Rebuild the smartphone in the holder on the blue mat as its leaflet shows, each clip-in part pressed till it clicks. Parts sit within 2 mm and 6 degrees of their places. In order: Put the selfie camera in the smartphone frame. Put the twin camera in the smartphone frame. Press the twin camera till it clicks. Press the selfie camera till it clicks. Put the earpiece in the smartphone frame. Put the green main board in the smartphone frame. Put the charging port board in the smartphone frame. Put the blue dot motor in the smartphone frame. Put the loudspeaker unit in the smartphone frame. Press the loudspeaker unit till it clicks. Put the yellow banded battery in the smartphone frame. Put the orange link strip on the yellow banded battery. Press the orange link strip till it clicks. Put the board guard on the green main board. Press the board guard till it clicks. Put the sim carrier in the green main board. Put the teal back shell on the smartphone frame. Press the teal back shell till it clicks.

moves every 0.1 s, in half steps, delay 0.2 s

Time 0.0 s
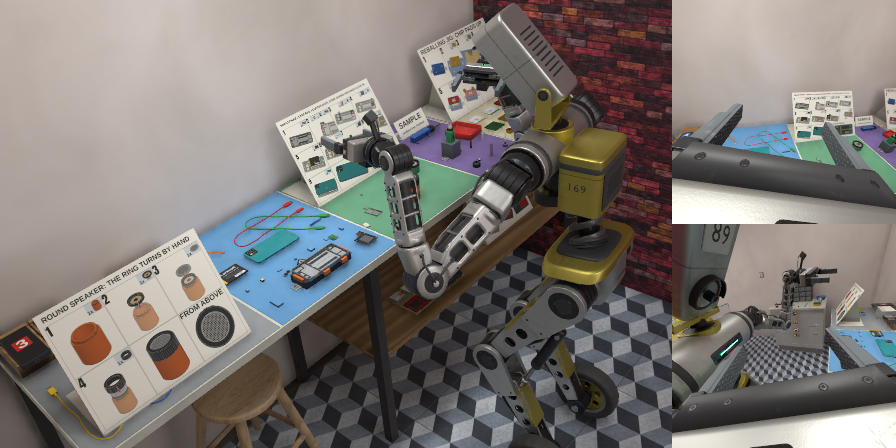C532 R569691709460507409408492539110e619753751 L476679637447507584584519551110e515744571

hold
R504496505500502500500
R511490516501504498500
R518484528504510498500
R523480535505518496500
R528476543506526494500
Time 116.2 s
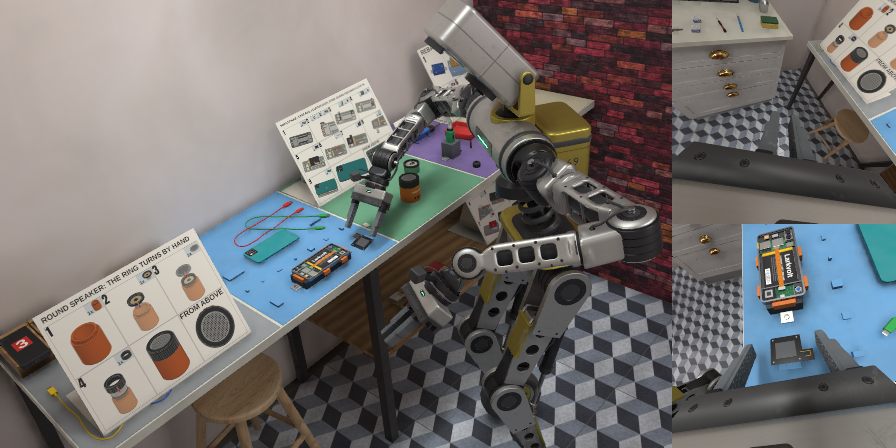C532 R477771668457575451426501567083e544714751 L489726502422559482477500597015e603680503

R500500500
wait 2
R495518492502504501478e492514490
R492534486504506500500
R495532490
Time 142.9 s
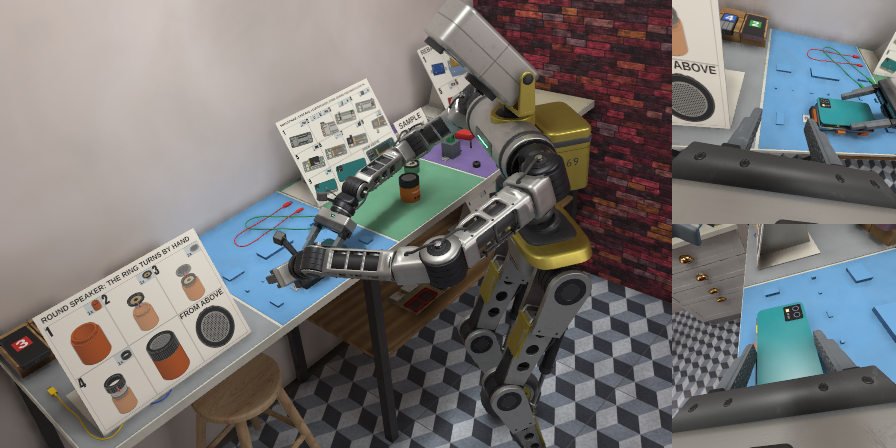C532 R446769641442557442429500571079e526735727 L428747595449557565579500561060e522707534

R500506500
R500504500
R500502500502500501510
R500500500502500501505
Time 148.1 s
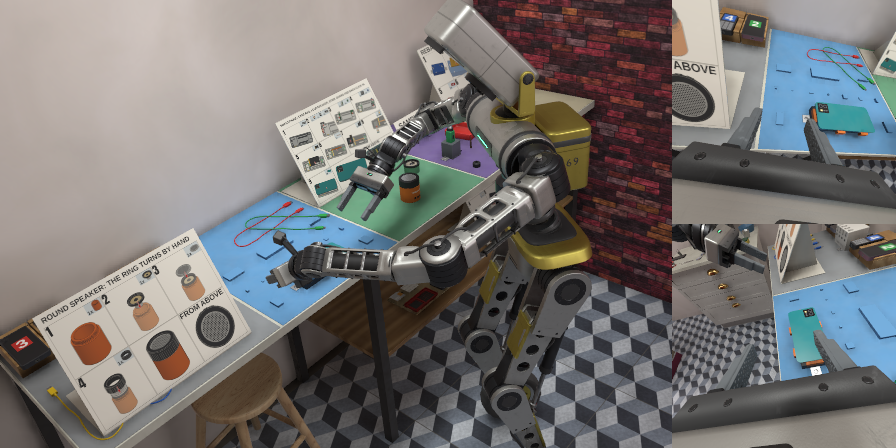C532 R473743649439552440430499571080e541724745 L428747595450557565579500561060e522707534

hold
hold
hold
hold
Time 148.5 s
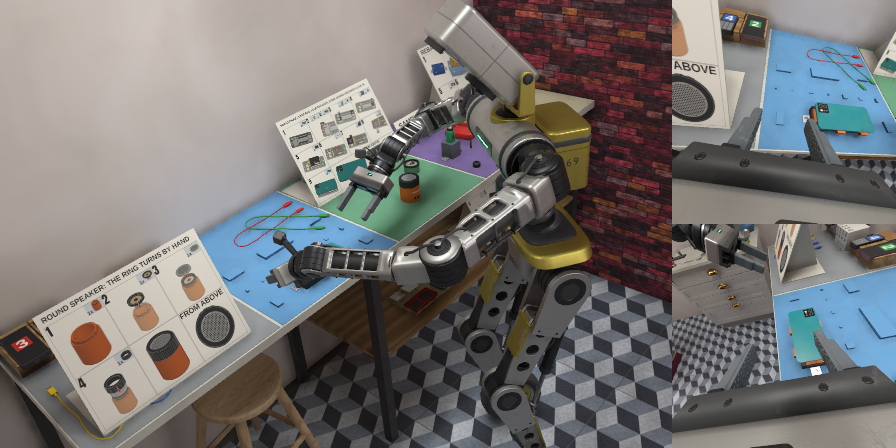C532 R473743649439552440429499571080e541724745 L428747595449557565579500561060e522707534

done
